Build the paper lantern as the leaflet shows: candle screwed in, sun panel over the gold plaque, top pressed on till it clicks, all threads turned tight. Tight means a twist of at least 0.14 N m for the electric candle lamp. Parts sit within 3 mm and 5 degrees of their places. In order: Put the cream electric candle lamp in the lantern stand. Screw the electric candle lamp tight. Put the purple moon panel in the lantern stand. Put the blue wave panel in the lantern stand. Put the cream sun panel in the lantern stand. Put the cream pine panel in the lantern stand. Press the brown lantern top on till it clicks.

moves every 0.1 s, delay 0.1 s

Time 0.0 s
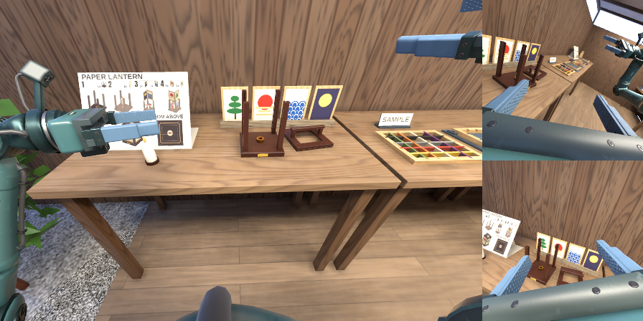C537 R573501333465506594584458534110e629561266 L462537328590506543543482412110e401596264

hold
R500498500 L500498500
R500494500e500494500 L500494500e500494500
R500489500e499489501 L500489500e500488499
R500484500e499484501 L500484500e500483499
R500479500e501478499 L500479500e500480501
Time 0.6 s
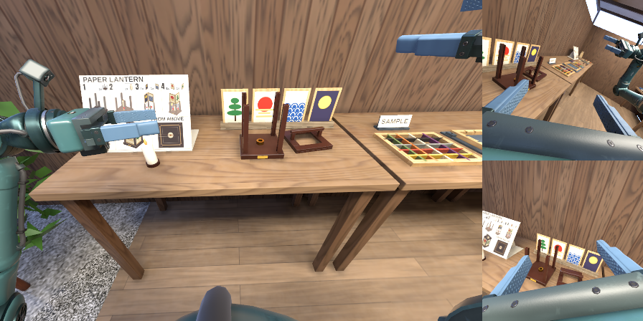C537 R573501333465506594584458534110e629562266 L462537328590506543543482412110e401597264

R500474500e503472497 L500474500e499476503
R500474500e502473498 L500475500e499476503
R500478500e501477500 L500478500e500478501
R500480500e500480500 L500480500e500480500
R500481500e499482501 L500481500e500481499
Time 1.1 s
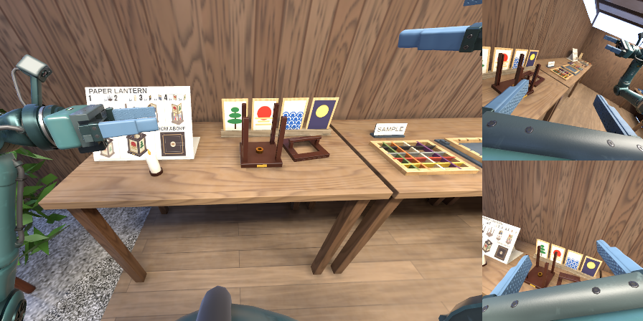C537 R573499333465506594584458534110e630559265 L462535328590506543543482412110e400596265

R500480500e500480500 L500480500e500480500
R500480500e500481500 L500480500e500480500
R500480500e500480500 L500479500e500480500
R500480500e499481501 L500481500e500480499
R500480500e500480500 L500480500e500480499
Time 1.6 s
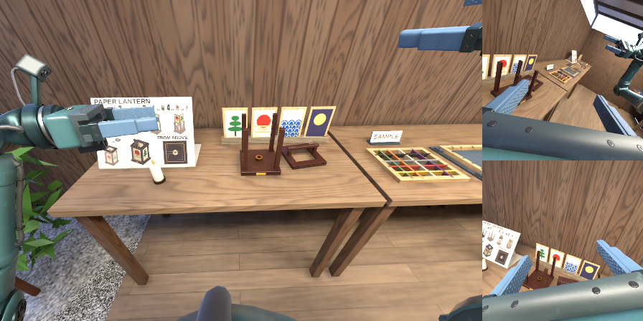C537 R573499333465506594584458534110e630560265 L462535328590506543543482412110e400596265

R500479500e500480500 L500480500e500480500
R500479500e500479500 L500479500e500480501
R500480500e500480500 L500480500e500480500
R500480500e500480500 L500480500e500480500
R500481500e500481500 L500480500e500480500
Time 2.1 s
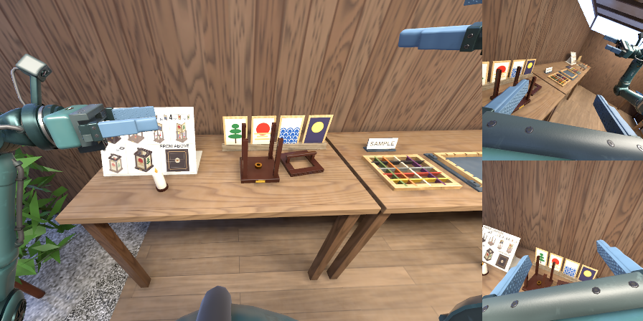C537 R573499333465506594584458534110e630559265 L462535328590506543543482412110e400596265

R500481500e500481500 L500480500e500481500
R500481500e500482500 L500481500e501481499
R500483500e498485502 L500483500e501482497
R500487500e497490504 L500488500e501485495
R500493500e498495502 L500493500e501491497
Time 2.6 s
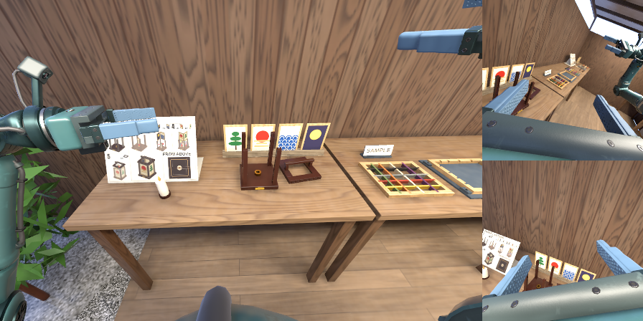C537 R573500333465506594584458534110e630560265 L462536328590506543543482412110e400596265

hold
hold
hold
hold
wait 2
B503497501
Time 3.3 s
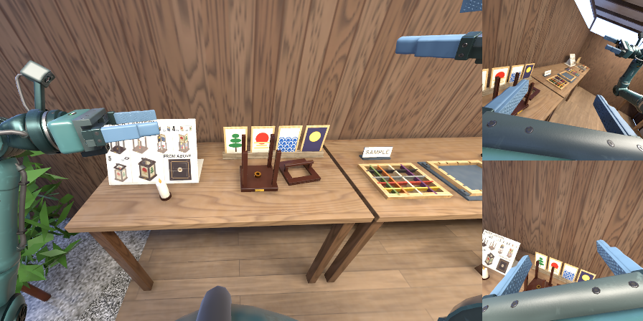C537 R573501333465506594584458534110e629561266 L462537328590506543543482412110e401596264

B506492503
B509488505
B512484507
R500500500 B515480508
B518477510
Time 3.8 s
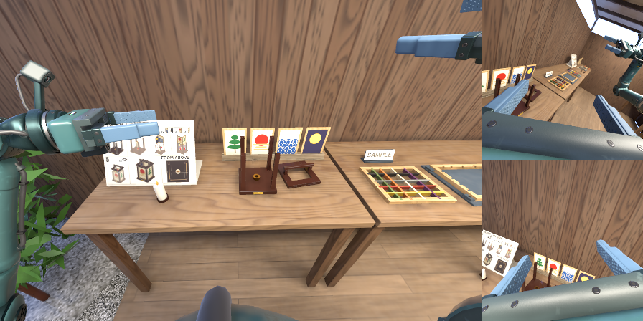C537 R573501333465506594584458534110e629561266 L462537328590506543543482412110e401596264

B520474511
B522471513
B524468513
B526466514
B528465515
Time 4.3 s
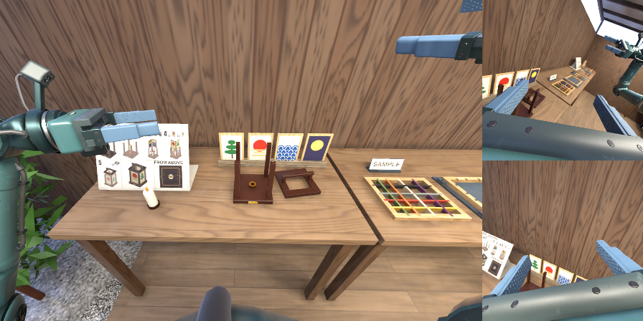C537 R573501333465506594584458534110e628561264 L462537328590506543543482412110e399596263

B529463516
B529462516
B529462516
B530462516
B530463516
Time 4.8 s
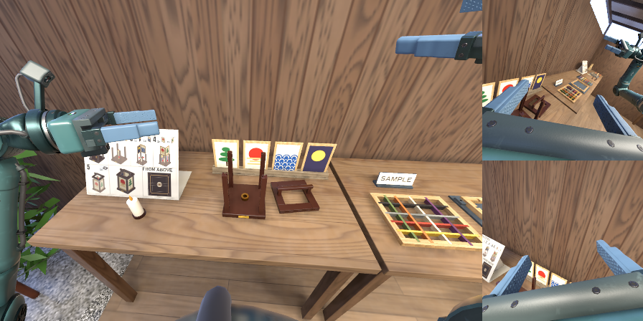C537 R573501333465506594584458534110e628561263 L462537328590506543543482412110e399596263

B528464516
B527465515
B526466514
B524469513
B522472512
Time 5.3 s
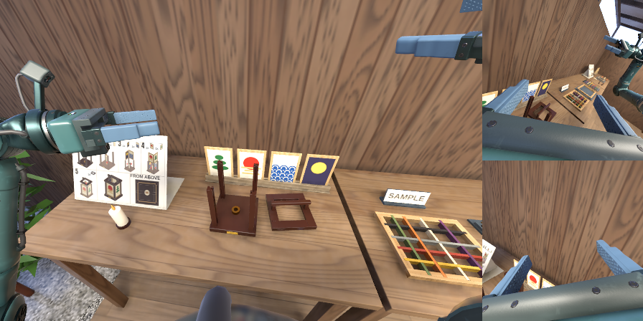C537 R573501333465506594584458534110e628561263 L462537328590506543543482412110e399596263

B520474511
B517477510
B514481508
B511486506
B508489505
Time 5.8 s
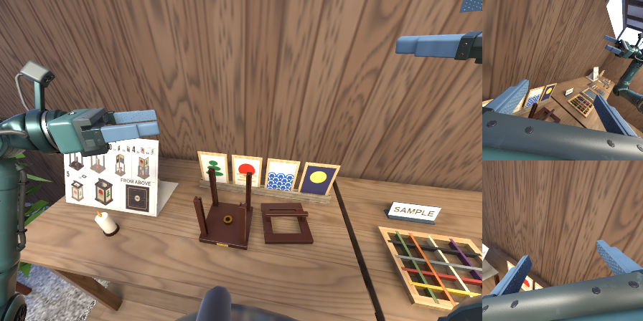C537 R573501333465506594584458534110e628561264 L462537328590506543543482412110e400596263

B505493503
hold
hold
hold
hold
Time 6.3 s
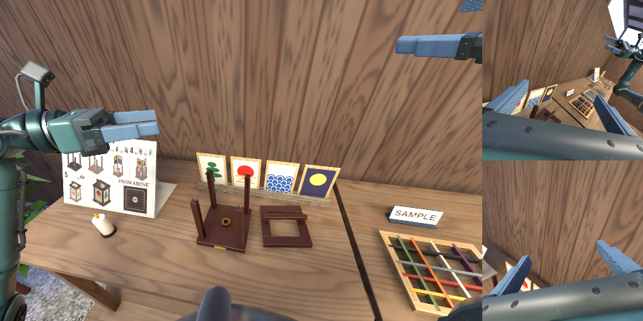C537 R573501333465506594584458534110e629561266 L462537328590506543543482412110e401596264

hold
L497504501499500502490
L493508501498500503482
L487514502496499506500
L482521504495499509483
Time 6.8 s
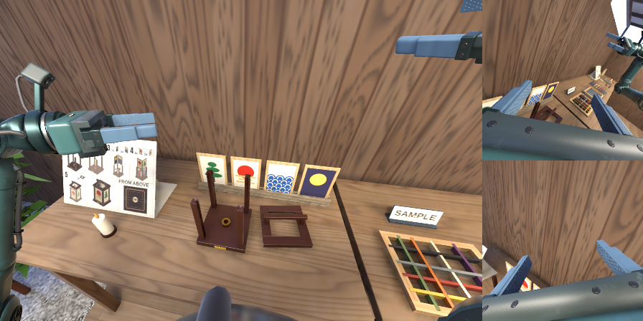C537 R573501333465506594584458534110e629561266 L460539329590510543544481412096e400596264

L475529506493499513500
L469535506491499515492
L463540507490498518500
L460544507489498520492
L459545507488498520500e484485493
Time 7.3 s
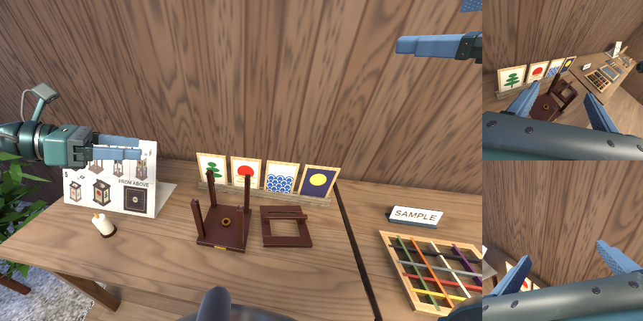C537 R573501333465506594584458534110e629561266 L444557332582540541552481416071e390590258

L458546507488498520500
L458545507488498521500
L457544506489498521500
L457544506489498521500
L457544506488498520500
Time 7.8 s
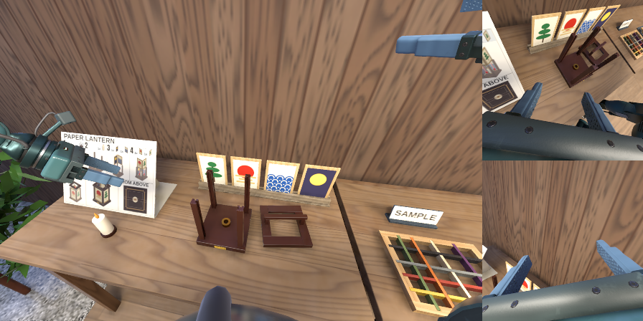C537 R573501333465506594584458534110e629561266 L422581336559575531561485422067e383581255

L456543506488498520500
L456543506489498521500
L457542505489498521500
L458541505489498520500
L462537505490498518500
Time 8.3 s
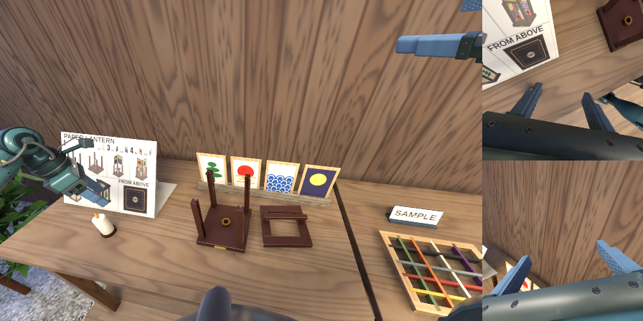C537 R573501333465506594584458534110e629561266 L398605339526596514568492427067e381576259

L467533505492498516500
L474527504494499513500
L480521503495499510500
L488514503497499506500
L493509502499500503500
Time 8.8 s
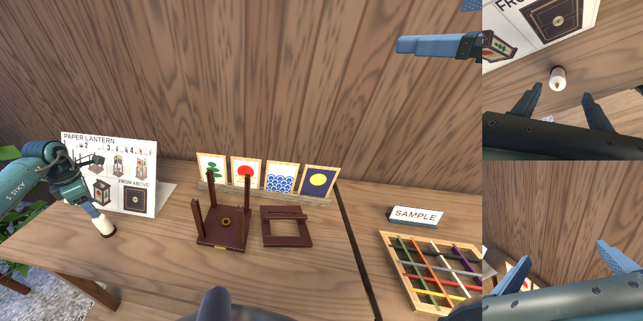C537 R573501333465506594584458534110e629561265 L383620341502600501571499429067e385575265

L498505501500500502500
L500501500500500501500
L501500500
hold
L500501500
L499504500
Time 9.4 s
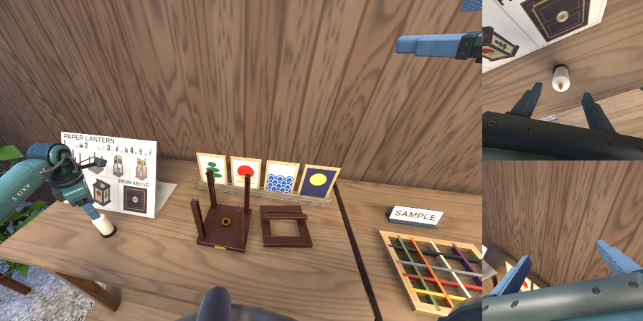C537 R573501333465506594584458534110e629561265 L382621341500600500571500429067e385575266

L499508500500500500495
L499514501e505507501
L498518501500500500493
L498519500
L499517500
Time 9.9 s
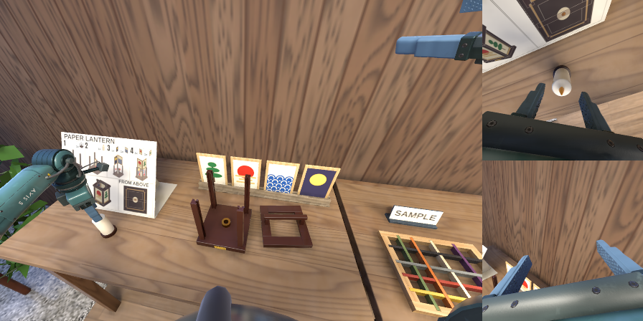C537 R573501333465506594584458534110e629561266 L381627341500600500571500429057e387578266

L500516500
L500514500
L500510500
L500506500500500500497
hold
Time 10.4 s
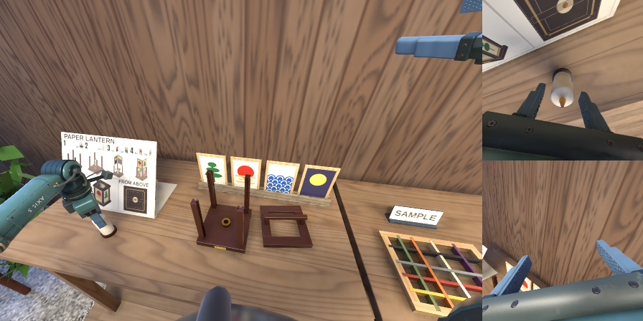C537 R573501333465506594584458534110e629561266 L381635341500600500571500429057e388580266

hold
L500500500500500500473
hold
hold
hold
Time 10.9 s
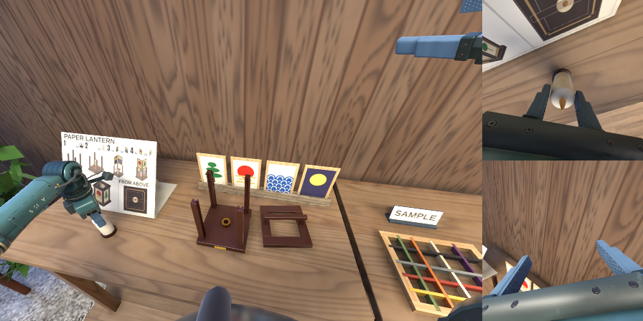C537 R573501333465506594584458534110e629561266 L381636341500600500571500429037e388580266

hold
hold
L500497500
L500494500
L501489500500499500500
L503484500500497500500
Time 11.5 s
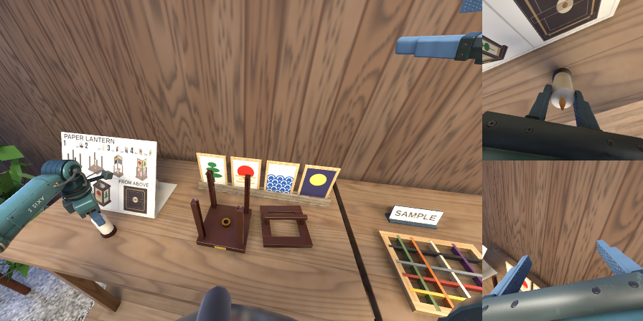C537 R573501333465506594584458534110e629561266 L381634341500600500571500429037e388580266

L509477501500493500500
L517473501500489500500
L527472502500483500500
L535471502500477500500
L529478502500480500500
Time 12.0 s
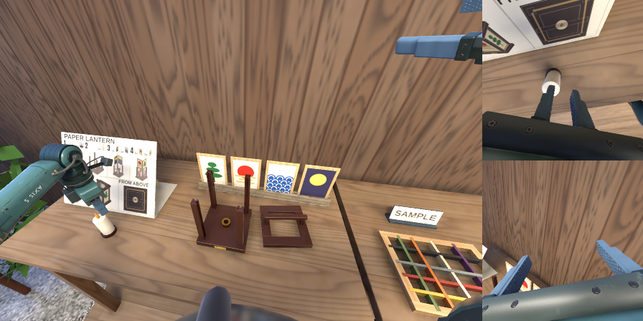C537 R573501333465506594584458534110e629561266 L390621342500600500584500446027e387578267

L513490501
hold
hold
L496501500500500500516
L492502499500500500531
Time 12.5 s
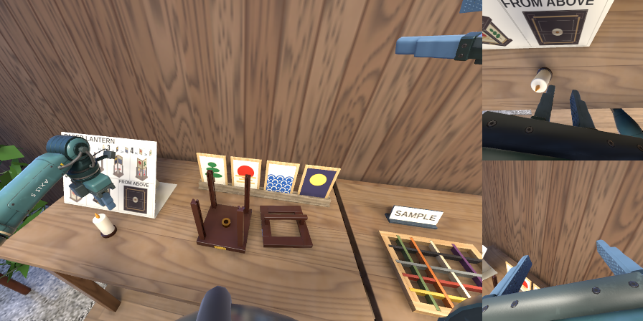C537 R573501333465506594584458534110e629561266 L396617342500600500591500458027e389578269

L484505499
L478508498500500500529
L475509498
L476509498
L482506499
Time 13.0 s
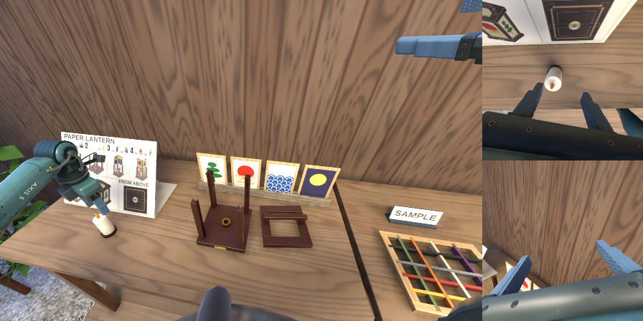C537 R573501333465506594584458534110e629561266 L386620341500600500591500458066e387577267

L488504500
L494502500500500500500
hold
hold
L500503500
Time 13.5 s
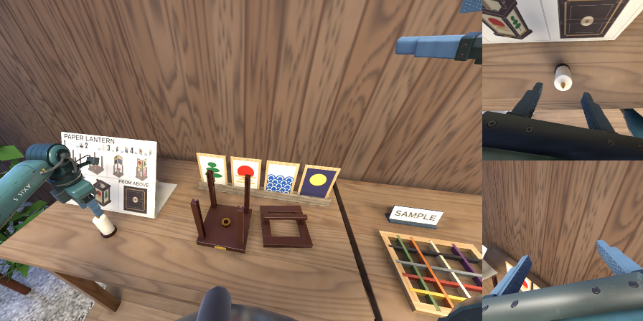C537 R573501333465506594584458534110e629561266 L381622341500600500591500458066e386576267

L500508500500500500496
L501514500
L501518501500500500493
L501519501
L500517500
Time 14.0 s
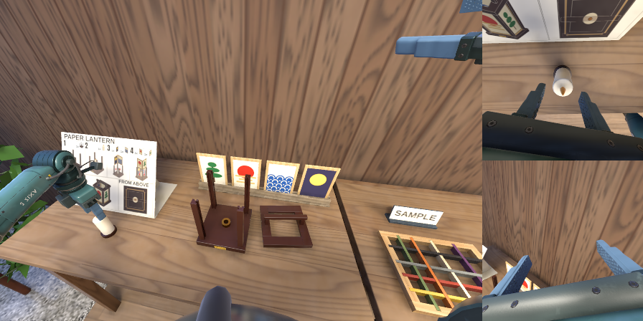C537 R573501333465506594584458534110e629561266 L381628341500600500591500458057e387578266

L500515499
L500513500
L500510500
L500507500500500500497
hold
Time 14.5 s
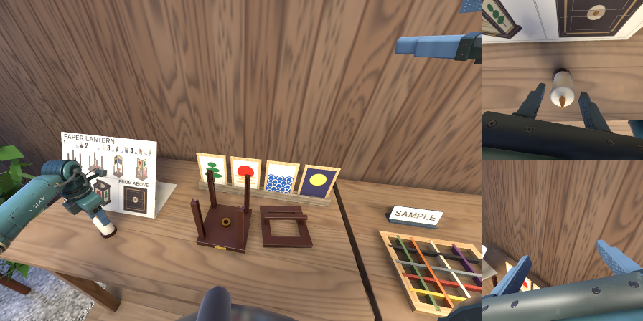C537 R573501333465506594584458534110e629561266 L381635341500600500591500458057e388580266

hold
L500500500500500500473
hold
hold
hold
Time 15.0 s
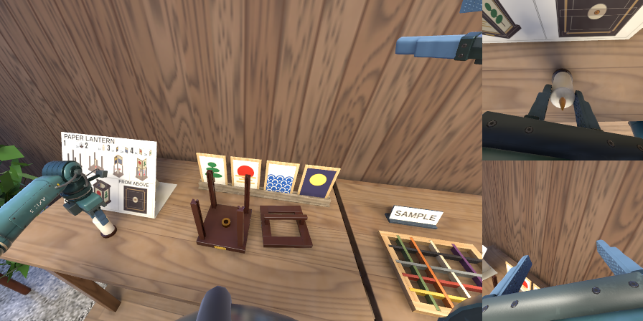C537 R573501333465506594584458534110e629561266 L381636341500600500591500458037e388580266

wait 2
L500497500
L500494500
L501488500500499500500
L503484501500498500500
L510478501500495500500
